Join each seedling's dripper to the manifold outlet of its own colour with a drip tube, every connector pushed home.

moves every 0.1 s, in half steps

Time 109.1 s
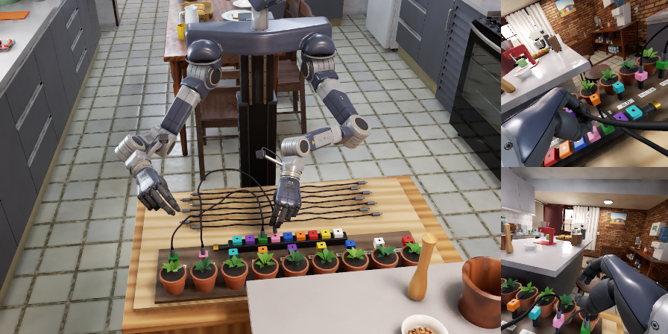C535 R446722523561571465502454411026t515527624i524568625m506567625r490540566l479539560e419735633 L516752541472594481497519598000t515463624i523451625m507447626r490458557l478459552e587726629

R502498504 L502504504
L501506503
L501508503
L501508503
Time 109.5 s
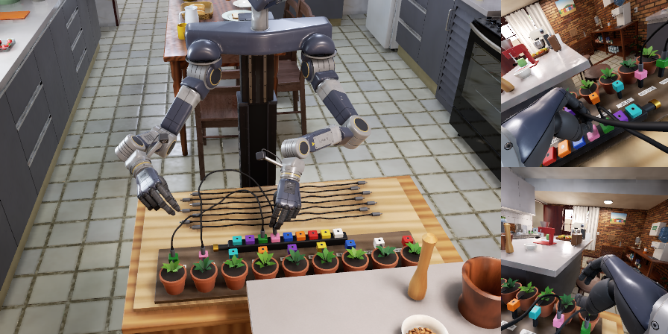C535 R446722523561571465502454411026t515527624i524568625m506567625r490540566l479539560e419735633 L515754541472594481497519598000t515463624i523451625m507447626r490458557l478459552e587727629

L503508502
L503508502
L503508502501500498500
L499508504500500486500
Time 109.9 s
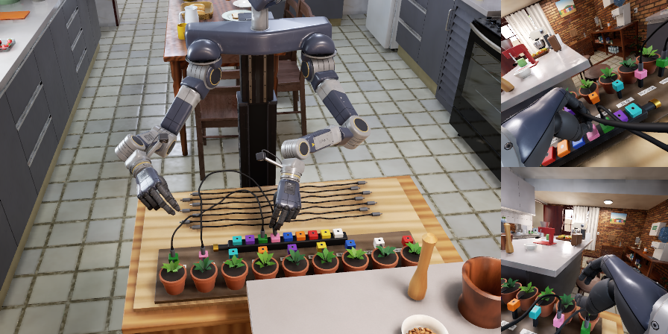C535 R446722523561571465502454411026t515527624i524568625m506567625r490540566l479539560e419735633 L516754541472594481497519598000t516462624i523451625m507446626r490458557l478459552e587727630

L498510506498500472500e485476483
L499514509496500463500
L500514510498500464500
L502514508499500477500
